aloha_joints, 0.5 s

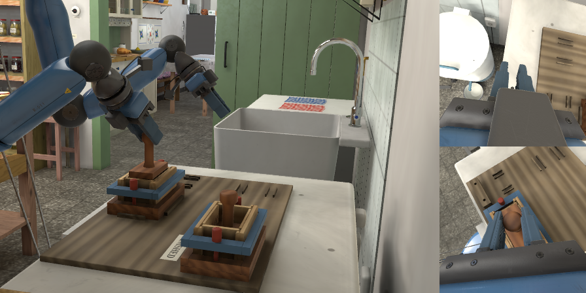R joints -19 0 127 31 -94 143, 435 28 164, 27 64 -72, 93 -38 1, 29. L joints 31 3 125 21 -89 -23, 513 381 168, 68 -1 -73, 0 -100 1, 17. Torso joints 712. Base. Camera 825 -974 397, -22 95 -23, 97 24 4
[0.534, 0.044, 2.188, 0.361, -1.558, -0.402, 0.18, -0.330, -0.002, 2.222, 0.544, -1.641, 2.490, 0.31, 0.712, 0.000, 0.000, 0.000]

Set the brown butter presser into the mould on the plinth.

[0.534, 0.044, 2.188, 0.361, -1.558, -0.402, 0.18, -0.331, -0.043, 2.163, 0.542, -1.555, 2.439, 0.01, 0.712, 0.000, 0.000, 0.000]
